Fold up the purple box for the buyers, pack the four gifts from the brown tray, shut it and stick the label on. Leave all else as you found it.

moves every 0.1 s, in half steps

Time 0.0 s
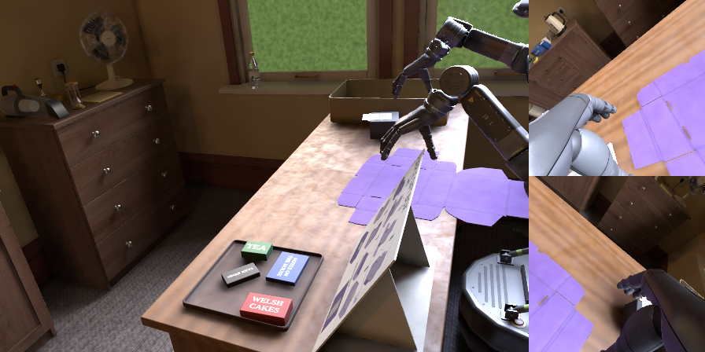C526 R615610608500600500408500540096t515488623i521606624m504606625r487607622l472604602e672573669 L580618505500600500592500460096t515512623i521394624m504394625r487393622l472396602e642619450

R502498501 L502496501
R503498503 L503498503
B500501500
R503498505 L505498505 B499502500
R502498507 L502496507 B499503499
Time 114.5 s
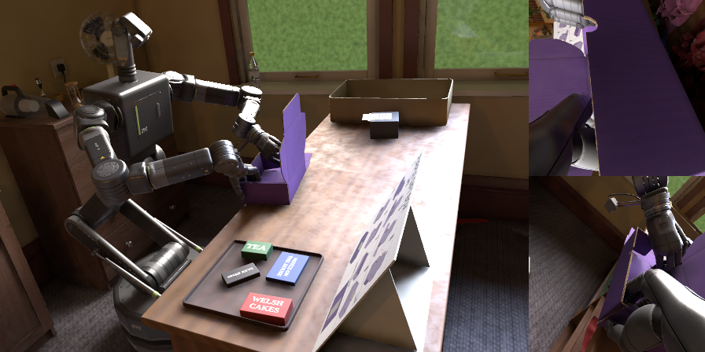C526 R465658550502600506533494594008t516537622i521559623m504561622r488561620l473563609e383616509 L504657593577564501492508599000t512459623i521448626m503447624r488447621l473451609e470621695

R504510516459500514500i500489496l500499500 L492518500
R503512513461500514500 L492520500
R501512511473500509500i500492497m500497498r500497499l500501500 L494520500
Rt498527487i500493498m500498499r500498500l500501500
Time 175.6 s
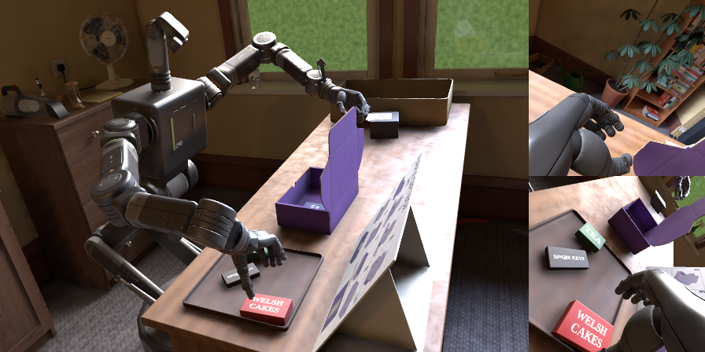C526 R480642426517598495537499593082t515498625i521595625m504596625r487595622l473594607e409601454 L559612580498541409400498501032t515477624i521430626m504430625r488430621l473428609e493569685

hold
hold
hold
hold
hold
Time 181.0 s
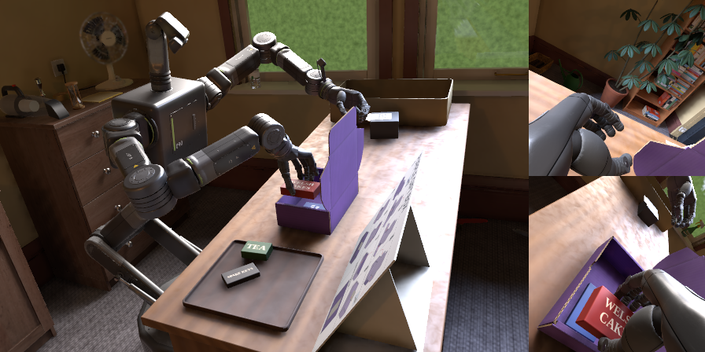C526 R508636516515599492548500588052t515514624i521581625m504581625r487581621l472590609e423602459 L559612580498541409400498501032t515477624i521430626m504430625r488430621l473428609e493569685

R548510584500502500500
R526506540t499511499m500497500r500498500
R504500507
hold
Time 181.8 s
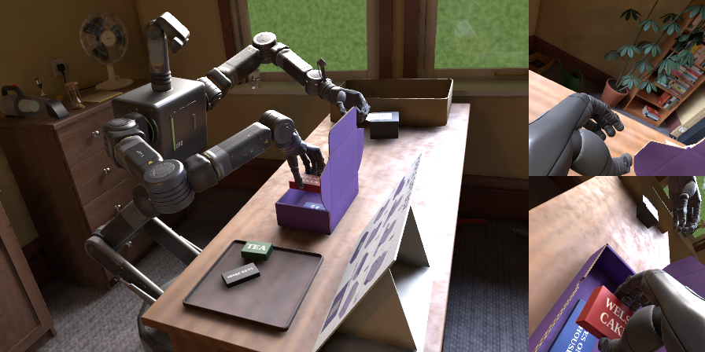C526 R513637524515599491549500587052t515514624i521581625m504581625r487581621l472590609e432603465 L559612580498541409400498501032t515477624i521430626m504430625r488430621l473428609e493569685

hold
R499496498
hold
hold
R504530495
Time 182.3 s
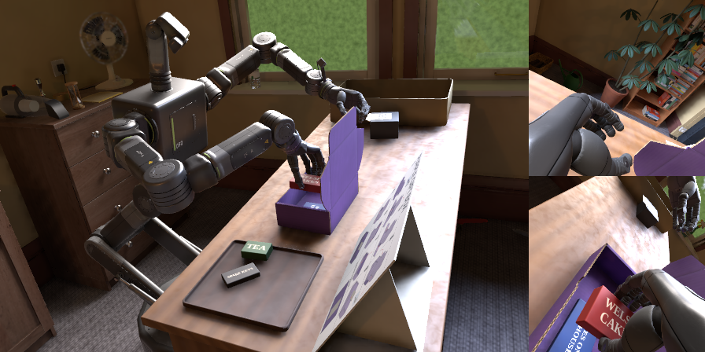C526 R513637523515599491548500587052t515514624i521581625m504581625r487581621l472590609e432603465 L559612580498541409400498501032t515477624i521430626m504430625r488430621l473428609e492569685

R508564492
R508586492
R505580495e496534505
R499558498
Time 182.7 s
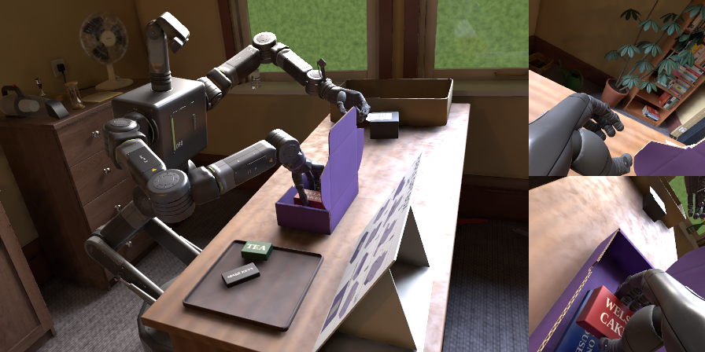C526 R515650522515599492549500587052t515514624i521581625m504581625r487581621l472590609e432610466 L559612580498541409400498501032t515477624i521430626m504430625r488430621l473428609e493569685

R496534499
R496514499
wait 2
Rt500506500i500497500m500498500r500499500
Rt500499500i500499500m500499500r500499500
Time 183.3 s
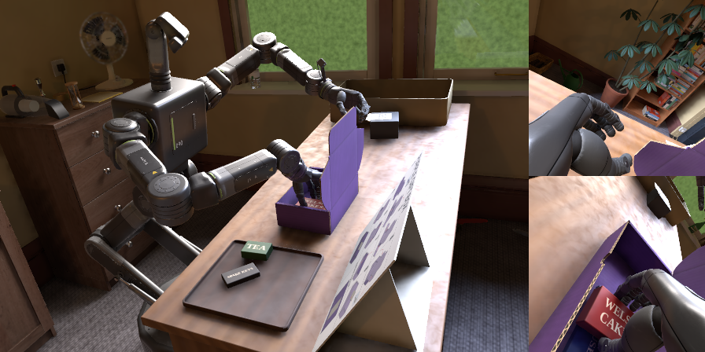C526 R515657522515598491548500587052t515514624i521581625m504581625r487581621l472590609e431612466 L559612580498541409400498501032t515477624i521430626m504430625r488430621l473428609e493569685

Ri500501500m500501500r500501500l500501500
Rt500499500i500502500m500502500r500502500l500502499
Rt500499500i500503500m500503500r500503500l500503499
Rt500498500i500503500m500503500r500503500l500504499
Rt500493500i500506500m500506500r500507500l499507497
Rt500494500l500504498
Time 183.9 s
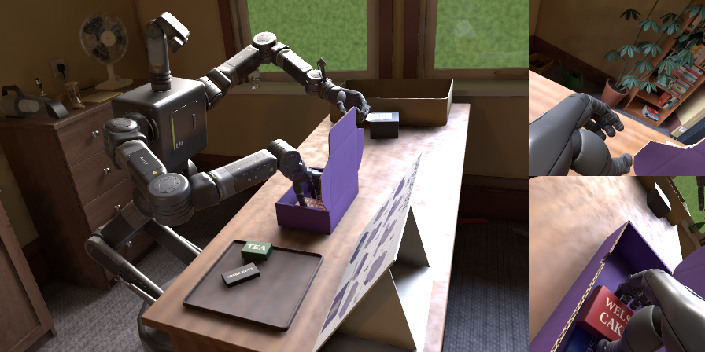C526 R515657522515599491548500587061t515509625i521586625m504586626r487585621l473592608e431612466 L559612580498541409400498501032t515477624i521430626m504430625r488430621l473428609e493569685

Ri500503500l500503499
Rl500501500
R495470503l499500500
R490422506l500498501
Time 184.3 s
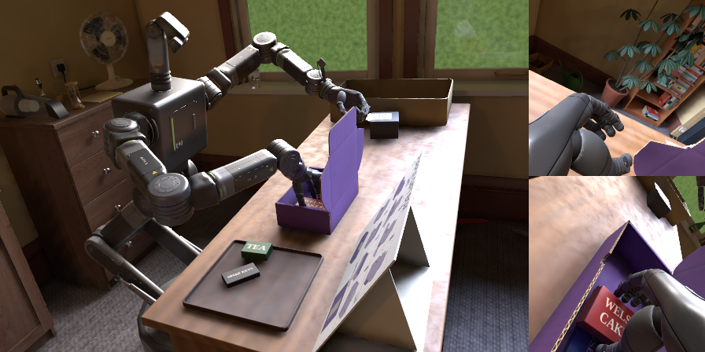C526 R515657522515599491549500587068t515505625i521589625m504589626r487589621l473594607e431612466 L559612580498541409400498501032t515477624i521430626m504430625r488430621l473428609e493569685

R483390502500506500500l500498501
R475398491502512501500
R468430473502528501500e466460474
R461466452504546499500
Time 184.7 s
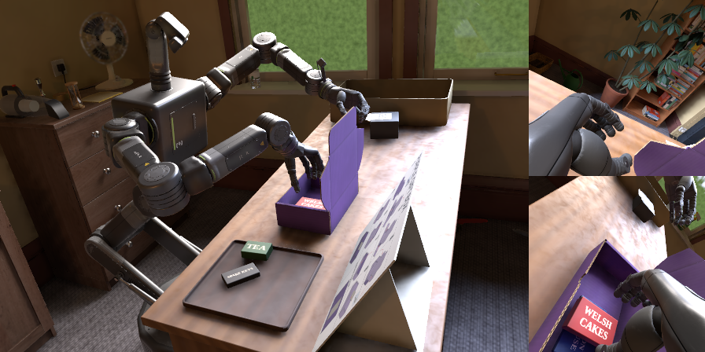C526 R511636521514599491557500582069t515505625i521589625m504589626r487589621l473592608e428603462 L559612580498541409400498501032t515477624i521430626m504430625r488430621l473428609e493569685

R455492438506560500500
R452504433508566500500
R453506431506568500500
R453506431506568500500
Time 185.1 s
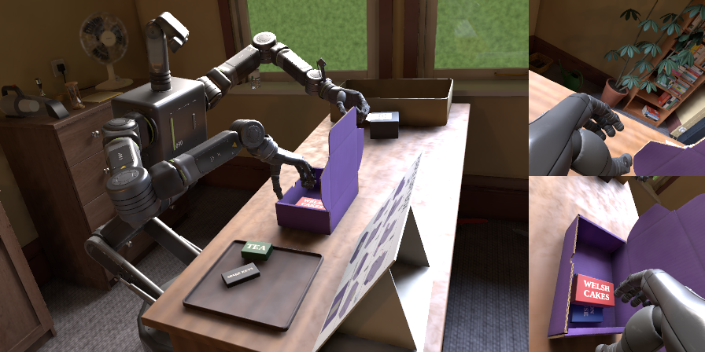C526 R502636507510599490587496550069t515505625i521589625m504589626r487589621l473591608e413601455 L559612580498541409400498501032t515477624i521430626m504430625r488430621l473428609e493569685

R453506431506566500500
R453506431506566500500
R453506431506566500500
R453506431506566500500e449494490
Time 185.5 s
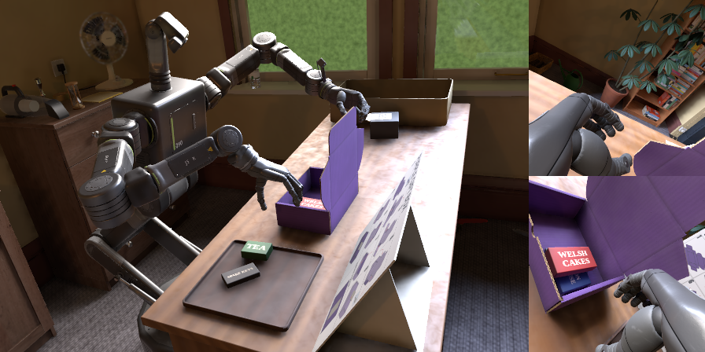C526 R492638493506599491600494505069t515505625i521589625m504589626r487589621l473591608e400601452 L559612580498541409400498501032t515477624i521430626m504430625r488430621l473428609e493569685

R453506431506566502500e455492492
R453506431506568502500
R454504432506566500500
R453506431506566500500
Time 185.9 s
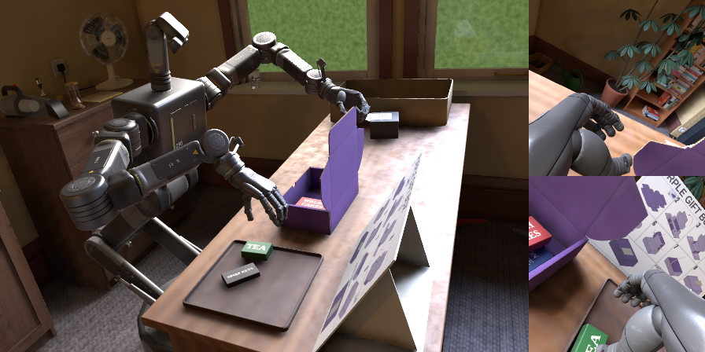C526 R483639479502600493591495459069t515505625i521589625m504589626r487589621l473591608e392601451 L559612580498541409400498501032t515477624i521430626m504430625r488430621l473428609e493569684

R451506430506566500500
R451506430506568500500
R453506431506566500500
R453506431506566502500
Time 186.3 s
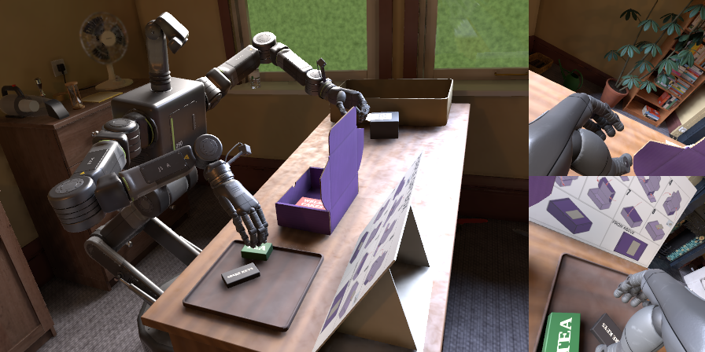C526 R473641465501600498562498422069t515505625i521589625m504589626r487589621l473591608e386601451 L559612580498541409400498501032t515477624i521430626m504430625r488430621l473428609e493569684

R461504446504552501500
R481500472502528501500
R495498495
hold
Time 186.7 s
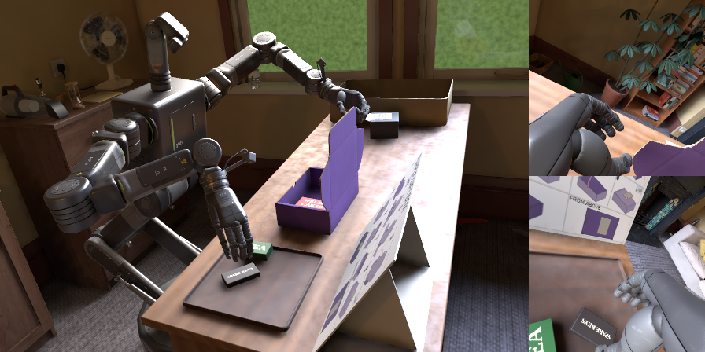C526 R468642457500600500542500409069t515505625i521589625m504589626r487589621l473591608e384601451 L559612580498541409400498501032t515477624i521430626m504430625r488430621l473428609e493569684

R499498502
hold
R499504502e500494500
R501532502500504500500
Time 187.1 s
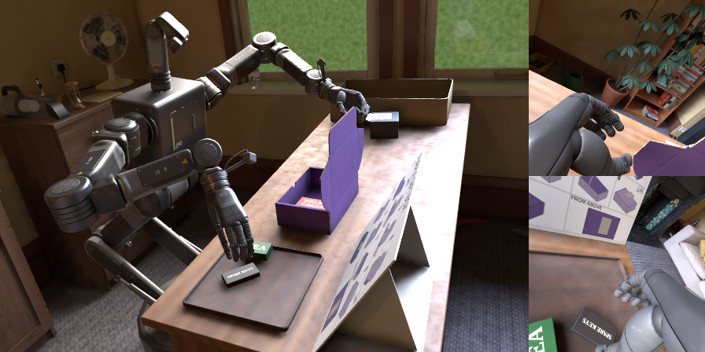C526 R468643458500600500542500409069t515505625i521589625m504589626r487589621l473591608e384601451 L559612580498541409400498501032t515477624i521430626m504430625r488430621l473428609e493569684

R503564503500508500500
R503584505
R501580502
R499558502
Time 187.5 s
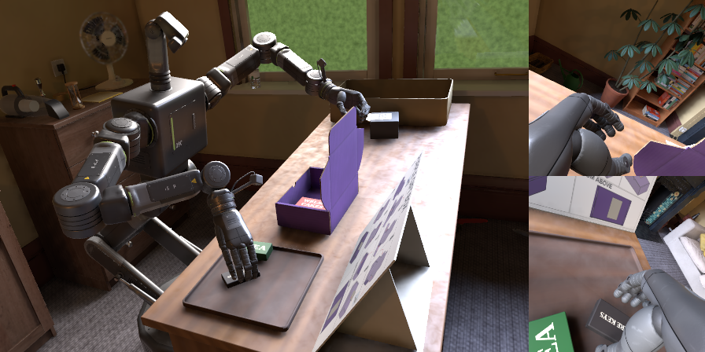C526 R469659458499600500539500408069t515505625i521589625m504589626r487589621l473591608e386605451 L559612580498541409400498501032t515477624i521430626m504430625r488430621l473428609e493569684

R498532501
hold
R498502501
hold
hold
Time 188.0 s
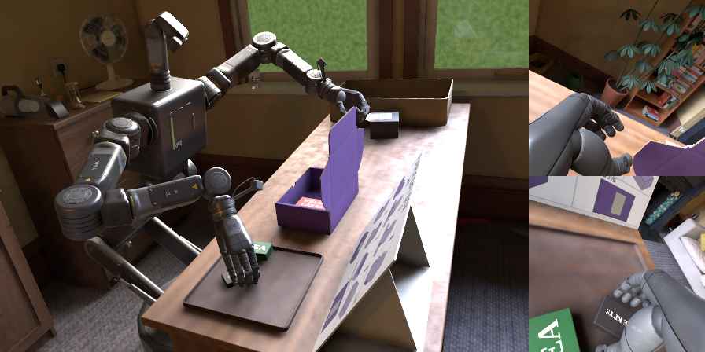C526 R469661458500600500539500408069t515505625i521589625m504589625r487589621l473591608e386607451 L559612580498541409400498501032t515477624i521430626m504430625r488430621l473428609e493569684

Rt500504500i500495500m500495500r500494500l500495501
hold
Rt500504500l500495500
Rt500504500i500495500m500495500r500495500l500496500
Rt500504500i500495500m500495500r500495500l500496500
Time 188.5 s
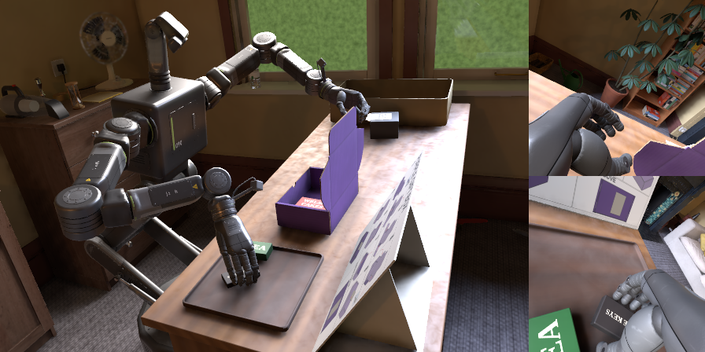C526 R469661458500600500539500408060t515509625i521583625m504585625r487583621l473585609e386607451 L559612580498541409400498501032t515477624i521430626m504430625r488430621l473428609e493569684

Rt500504500i500495500m500495500r500495500l500495500
Rt500504500i500495500m500495500r500495500l500496500
Rt500504500i500495500m500495500r500495500l500496500
Rt500504500i500495500m500495500r500495500l500496500
